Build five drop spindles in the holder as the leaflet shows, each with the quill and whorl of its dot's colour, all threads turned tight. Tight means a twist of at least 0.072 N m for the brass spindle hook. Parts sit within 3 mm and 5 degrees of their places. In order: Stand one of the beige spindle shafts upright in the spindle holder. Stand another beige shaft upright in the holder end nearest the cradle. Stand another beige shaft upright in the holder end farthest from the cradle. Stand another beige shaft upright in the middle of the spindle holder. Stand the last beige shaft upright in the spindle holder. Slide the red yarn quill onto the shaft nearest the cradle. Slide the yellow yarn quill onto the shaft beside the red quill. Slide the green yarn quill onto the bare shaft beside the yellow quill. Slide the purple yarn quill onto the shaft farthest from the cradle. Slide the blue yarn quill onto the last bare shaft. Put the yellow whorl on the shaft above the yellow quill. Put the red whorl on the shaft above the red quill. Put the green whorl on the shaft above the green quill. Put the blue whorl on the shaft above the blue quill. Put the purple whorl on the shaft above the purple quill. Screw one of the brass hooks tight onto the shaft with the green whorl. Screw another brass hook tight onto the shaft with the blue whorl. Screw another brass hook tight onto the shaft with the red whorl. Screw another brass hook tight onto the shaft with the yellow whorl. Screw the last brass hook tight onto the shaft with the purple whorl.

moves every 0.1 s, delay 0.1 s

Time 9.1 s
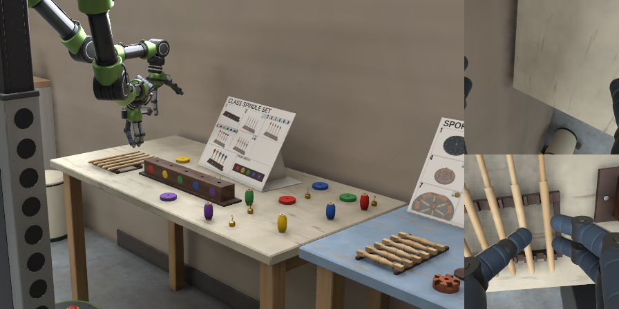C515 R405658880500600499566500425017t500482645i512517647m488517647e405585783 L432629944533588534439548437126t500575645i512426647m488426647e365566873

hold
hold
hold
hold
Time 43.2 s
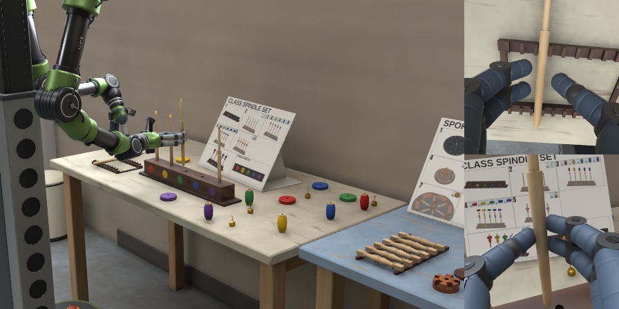C515 R457635820587500549549500413007t500487645i512511646m488511647e379587717 L388662899500600500567500425018t500518646i512483647m488483646e329594841

R510513490 L491520491500499500500
R509518490 L489530489
R504520495 L492533492
R501525498 L495528495
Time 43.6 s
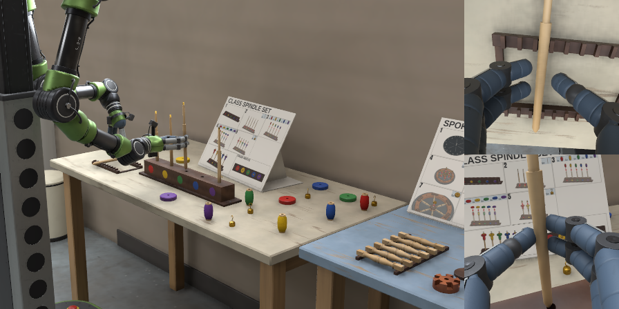C515 R459639817587500549549500413007t500487645i512511646m488511647e376587721 L386667897500600500567500426018t500518646i512483647m488483646e328595839

R500531499 L498520498t500494499i500505499m500503500
R500531499 L499511499i500506499m500504500
R500526500 Lt500494500i500506500
R500515500 Lt500495500i500505500m500504500
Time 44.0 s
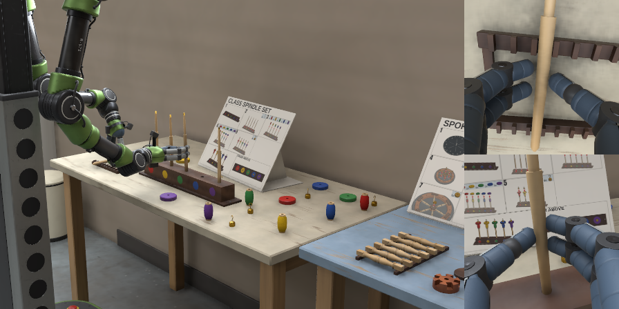C515 R460649817587500549549500413007t500487645i512511646m488511647e379590726 L385676896500600500567500426012t500514645i512486647m488485646e328595839

R499507499 Lt500501500i500499500m500504500
Lt500498499i500502499m500500501
Lt500495498i500505498m500502499
Lt500491497i500507498m500504498
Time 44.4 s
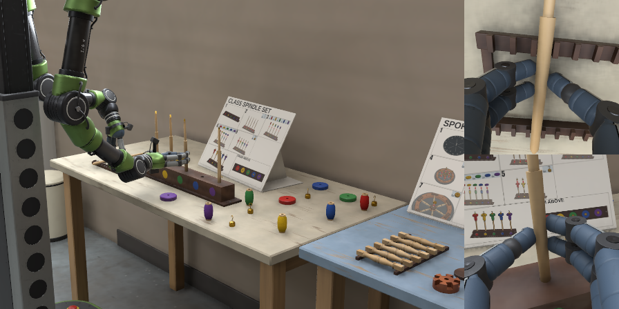C515 R460653817587500549549500413007t500487645i512511646m488511647e381591728 L384676896500600500567500426010t500514646i512487647m488487647e328595839

Lt500490496i500508497m500506497
hold
R499500499 Li500508497
hold
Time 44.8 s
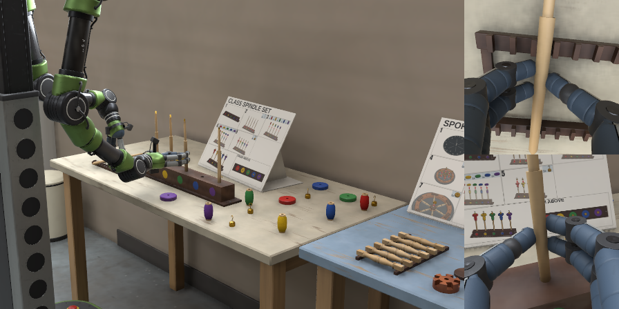C515 R460653817587500549549500413007t500487645i512511646m488511647e381591728 L385676896500600500567500426007t500511645i512487647m488487646e328595839

hold
Rt500504499i500497499m500496499 L500486500
R499500499t500499500i500499500m500499500 L501472500
Rt500498500i500502500m500501500 L503454502503500497500
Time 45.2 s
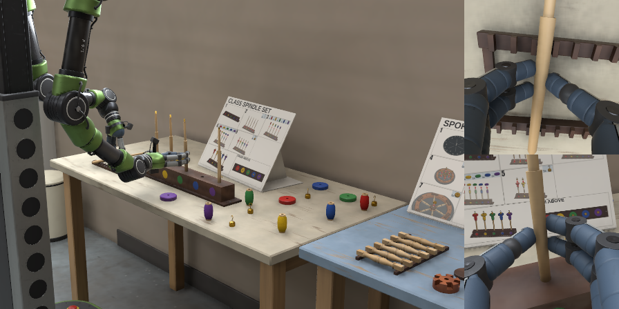C515 R460653817587500549549500413008t500487645i512512646m488511647e381591728 L385674896500600500567500426007t500511645i512487647m488487646e328595839

Rt500497500i500503500m500503500 L505444504507500493500
Rt500497500i500504500m500504500 L508440508511500489500
R497499498t500501500i500500499m500500499 L510442511514500486500
R488499493t500493500i500508500m500509500 L512447512516500485500
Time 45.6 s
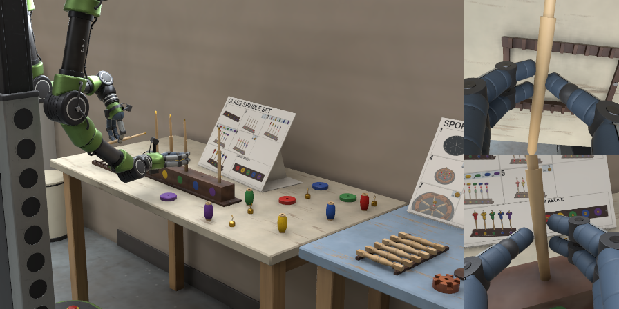C515 R460653817587500549549500413014t500483645i512515647m488514647e381591728 L387655898509599509567501426007t500511645i512487647m488487646e325595834

R478496488t500487500i500514500m500514500 L513451513517500484500
R473481489505497503500 L513453513517500484500
R474464493510493506500 L513455513517500484500
R480449500515491510500 L511460512516500485500
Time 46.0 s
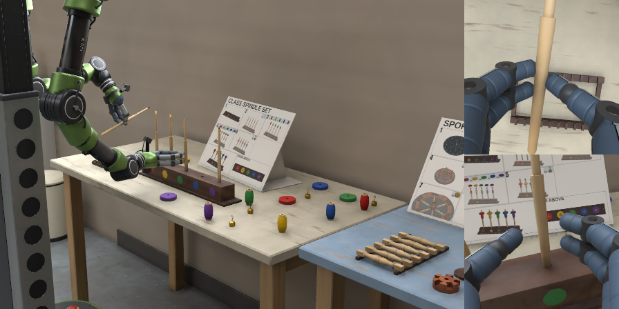C515 R453650814586501551551503414037t500472646i512526647m488526647e381589722 L392638904527592529568503426007t500511645i512487647m488487646e321596828

R485444506516490511500 L510465510514500487500
R488441512515491513500 L508474508511500490500
R490441518514492514500 L506482506507500493500
R493442526511494516500 L503490503504500496500
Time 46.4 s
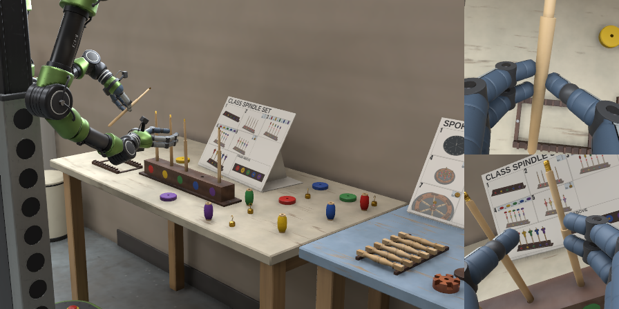C515 R447631817580503560557526422041t500470645i512528647m488528647e374584713 L396626908539582543568505427007t500511645i512487647m488487646e319596824

R497445532507497517500 L501495501
R507452537502500519500 Lt500492497m500507497
R515462537497501520500
R523475530496502518500 L500500500
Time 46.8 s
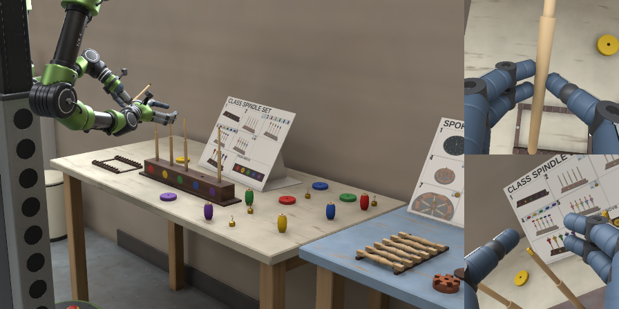C515 R447613828576516563552543427041t500470645i512528647m488528647e379582706 L396624908541580545568505427007t500511645i512487647m488487646e318596823

R526485520496502514500
R527493514497502512500
R527495511497502511500
R533498510496501513500
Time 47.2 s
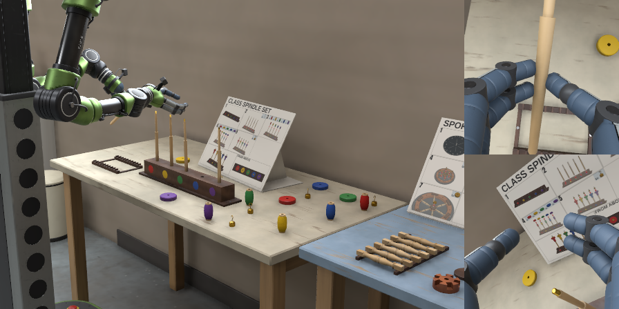C515 R456608836573531561543548423041t500470645i512528647m488528647e379586714 L397625908541580544568505427007t500511645i512487647m488487646e318596823

R539501509495501514500
R546506506494502517500
R550512502492503519500
R552518495491505520500
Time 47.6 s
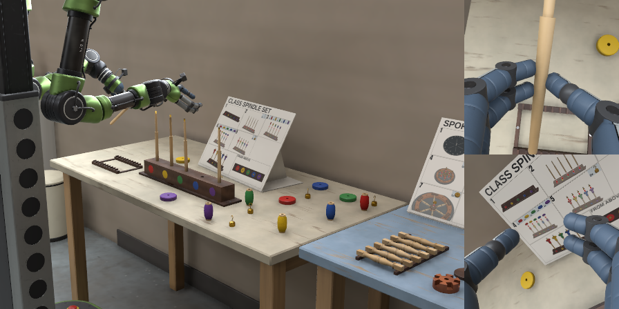C515 R470608839567547557533550420041t500470645i512528647m488528647e380590727 L397625908541580544568505427007t500511645i512487647m488487646e318596823

R550524486490506521500
R547528478490507520500
R543532471490508520500
R540534466490509519500
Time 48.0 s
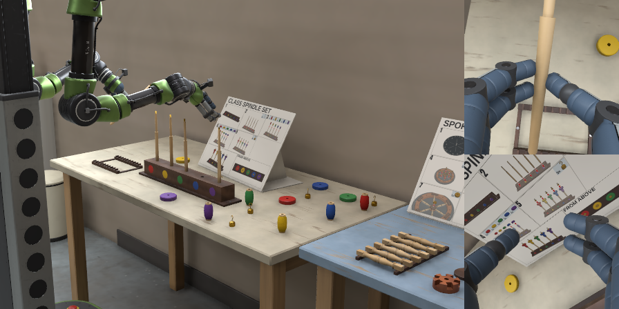C515 R487618835557568546516546413041t500470645i512528647m488528647e388594741 L397625908541580544568505427007t500511645i512487647m488487646e318596823

R538535463490509518500
R537536462489509517500
R536536461488509516500
R535536461488509515500
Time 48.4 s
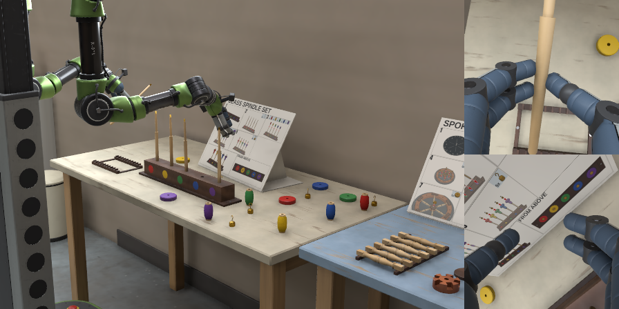C515 R501631822544584531498536407041t500470645i512528647m488528647e397596749 L397625908541580544568505427007t500511645i512487647m488487646e318596823

R533535460488509514500
R531533462489509513500
R526528467490508511500
R521522475492506508500
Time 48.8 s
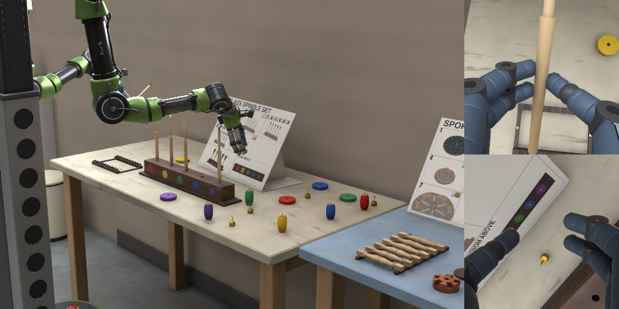C515 R512643809532594515483521404041t500470645i512528647m488528647e409595754 L397625908541580544568505427007t500511645i512487647m488487646e318596823

R514515482494504505500
R508509489496503503500
R503504494
hold
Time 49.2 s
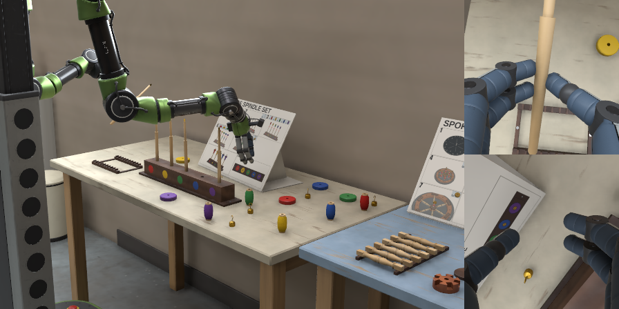C515 R517649802526596507476513404041t500470645i512528647m488528647e416594756 L397625908541580544568505427007t500511645i512487647m488487646e318596823

R500499499500500500500
hold
hold
B500499500
B502492500
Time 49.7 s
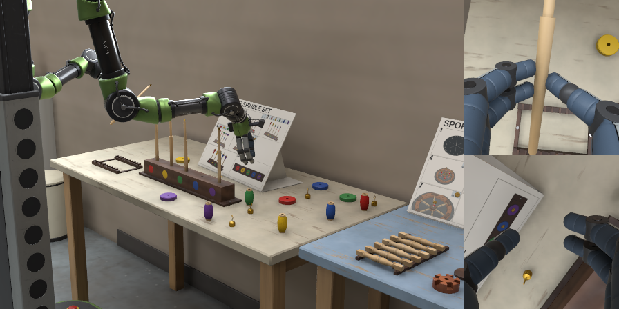C515 R518649802526596507476513404041t500470645i512528647m488528647e417594756 L397625908541580544568505427007t500511645i512487647m488487646e318596823

B505482501
B508471501
B510461501
B512452501
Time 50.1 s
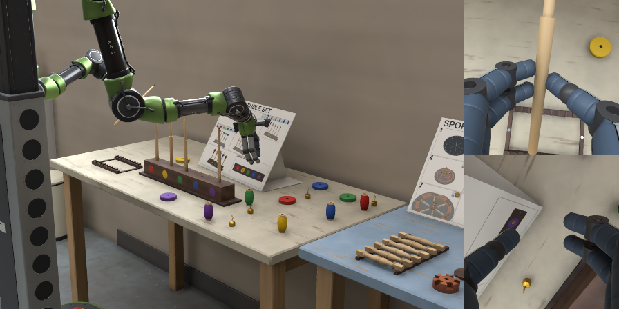C515 R525648799526596506476513404041t500470645i512528647m488528647e423594753 L403625905541580544569505427007t500511645i512487647m488487646e324596820

B514445502
B516440502
B516437502
B517435502
